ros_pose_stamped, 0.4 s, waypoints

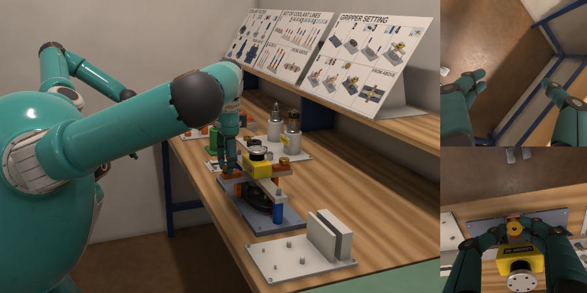R 473 -120 1019, 0 0 -100, 10 99 0, 18, tips 0 -18 145, 12 17 146, -12 17 146. L 325 532 856, 18 30 -94, 74 58 33, 94, tips 0 56 146, 12 -54 147, -12 -55 147. Base. Camera 178 -997 1417, 28 89 -35, 95 -30 -1
right_pose: {position: {x: 0.4727, y: -0.1205, z: 1.0187}, orientation: {x: -0.051, y: -0.999, z: -0.001, w: 0.001}}
right_gripper: {position: 0.0179}
right_thumb: {thumb_x: 0.0000, thumb_y: -0.0183, thumb_z: 0.1452}
right_index: {index_x: 0.0115, index_y: 0.0168, index_z: 0.1462}
right_middle: {middle_x: -0.0115, middle_y: 0.0165, middle_z: 0.1458}
left_pose: {position: {x: 0.3247, y: 0.5323, z: 0.8565}, orientation: {x: 0.421, y: 0.890, z: 0.176, w: 0.019}}
left_gripper: {position: 0.0937}
left_thumb: {thumb_x: 0.0000, thumb_y: 0.0563, thumb_z: 0.1456}
left_index: {index_x: 0.0115, index_y: -0.0544, index_z: 0.1467}
left_middle: {middle_x: -0.0115, middle_y: -0.0547, middle_z: 0.1466}
base: {forward: 0.0000, left: 0.0000, turn_left: 0.000}

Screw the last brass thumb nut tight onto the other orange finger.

right_pose: {position: {x: 0.4726, y: -0.1201, z: 1.0187}, orientation: {x: -0.017, y: -1.000, z: 0.000, w: 0.001}}
right_gripper: {position: 0.0036}
right_thumb: {thumb_x: 0.0000, thumb_y: -0.0143, thumb_z: 0.1432}
right_index: {index_x: 0.0115, index_y: 0.0138, index_z: 0.1452}
right_middle: {middle_x: -0.0115, middle_y: 0.0135, middle_z: 0.1448}
left_pose: {position: {x: 0.3244, y: 0.5326, z: 0.8560}, orientation: {x: 0.421, y: 0.890, z: 0.176, w: 0.019}}
left_gripper: {position: 0.0942}
left_thumb: {thumb_x: 0.0000, thumb_y: 0.0566, thumb_z: 0.1455}
left_index: {index_x: 0.0115, index_y: -0.0542, index_z: 0.1466}
left_middle: {middle_x: -0.0115, middle_y: -0.0554, middle_z: 0.1465}
base: {forward: 0.0002, left: 0.0000, turn_left: 0.000}
